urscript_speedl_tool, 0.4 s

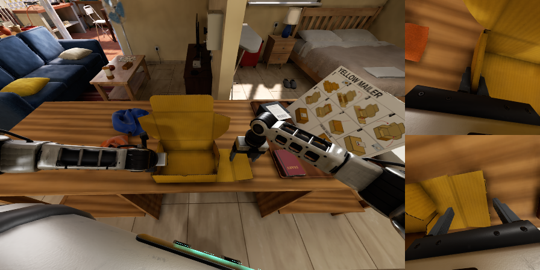R 172 508 298, -9 100 0, 100 9 2, 88. L -188 522 302, -1 86 50, 100 1 2, 9. Base. Head 14 50. Camera 1348, 0 76 65, 100 0 0

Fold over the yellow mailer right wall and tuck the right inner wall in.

speedl(in_tool([0.000, -0.061, 0.002, 0.00, 0.00, 0.00]), a=5) # right
rq_move(79) # right
speedl(in_tool([0.000, 0.000, 0.000, 0.00, 0.00, 0.00]), a=5) # left
rq_move(255) # left
set_base([0.000, 0.000, 0.000])
set_head([0.00, 0.00])
